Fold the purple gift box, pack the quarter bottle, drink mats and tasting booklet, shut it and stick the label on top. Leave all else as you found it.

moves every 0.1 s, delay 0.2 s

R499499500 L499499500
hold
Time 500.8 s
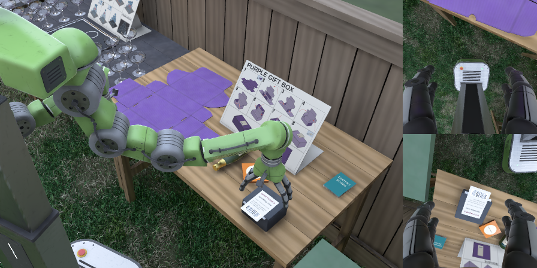C543 R553762464500600500411500545126t518426647i518574647m482574647r482426647e477716465 L408781559500600500589500455126t518574647i518426647m482426647r482574647e346733516

R498499500
L498500499
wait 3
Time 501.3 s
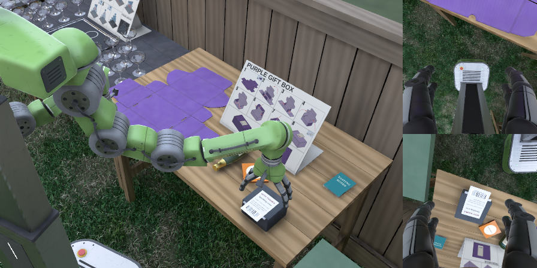C543 R553762465500600500411500545126t518426647i518574647m482574647r482426647e477715465 L408780559500600500589500455126t518574647i518426647m482426647r482574647e346733516

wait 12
B502503498
B508510491
B516519482
B523528473
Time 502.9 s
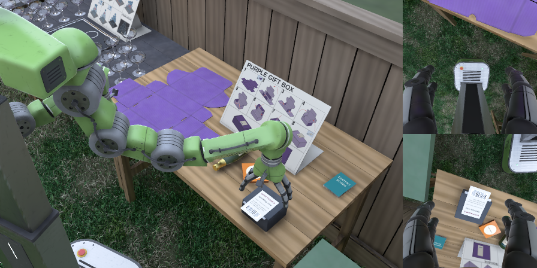C543 R552762464500600500411500545126t518426647i518574647m482574647r482426647e477715465 L408780559500600500589500455126t518574647i518426647m482426647r482574647e346733516

B530535466
B536542460
B540546456
B541549453
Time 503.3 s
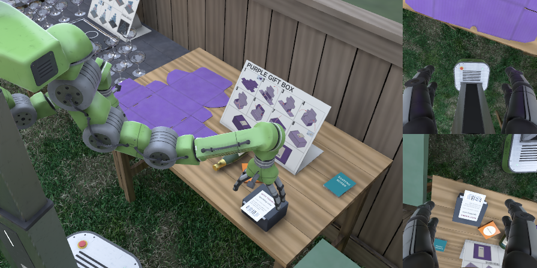C543 R546762464500600500414500552126t518426647i518574647m482574647r482426647e470716470 L409780569500600500586500448126t518574647i518426647m482426647r482574647e344733531

B542549453
B542548453
B539545456
B535541461
